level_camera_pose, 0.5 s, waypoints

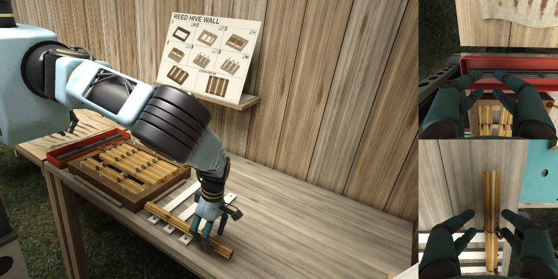R 39 586 591, 0 100 0, -58 0 -82, 44, tips 19 -30 131, 19 30 131, -19 30 131, -19 -30 131. L -560 508 1043, -1 100 0, 57 1 82, 16, tips 19 16 131, 19 -16 131, -19 -16 131, -19 16 131. Base. Camera 633, 3 44 90, 100 -7 0
R510646398500600500442500418044t500500500i500500500m500500500r500500500 L360627511499600500557501582016t500500500i500500500m500500500r500500500 B500500500

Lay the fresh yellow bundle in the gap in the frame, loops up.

R512644401500600500442500418044 Li500499500
